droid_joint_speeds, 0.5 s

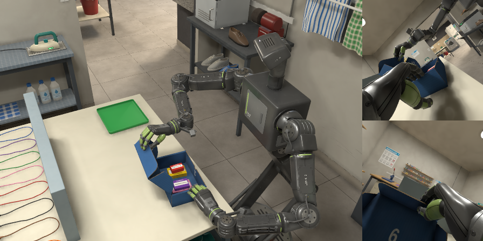R joints 78 35 -92 112 -12 -66 103, 595 -36 233, 74 25 -62, 64 1 76, 1, tips 15 39 124, 21 55 125, 4 55 125, -12 54 122, -27 55 109. L joints 19 47 -28 89 132 -64 -89, 426 160 57, 11 -69 -71, -10 71 -70, 66, tips 15 -6 124, 21 -87 125, 4 -87 125, -13 -88 121, -27 -87 109. Torso joints 457. Base. Camera 835 1027 1180, -28 -75 -60, -94 35 0

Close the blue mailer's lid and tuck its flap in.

[0.22, 0.02, 0.11, 0.14, 0.73, -0.13, -0.23, 0.15, 0.000, -0.083, 0.001, -0.001, 0.078, 0.001, -0.001, 0.084, 0.000, -0.001, 0.074, 0.003, -0.005, 0.075, -0.005, 0.00, 0.00, 0.00, 0.00, 0.00, 0.00, 0.00, 0.47, 0.000, 0.000, 0.000, 0.000, 0.000, 0.000, 0.000, 0.000, 0.000, 0.000, 0.000, 0.000, 0.000, 0.000, 0.000, -0.002, 0.000, 0.000, 0.000]
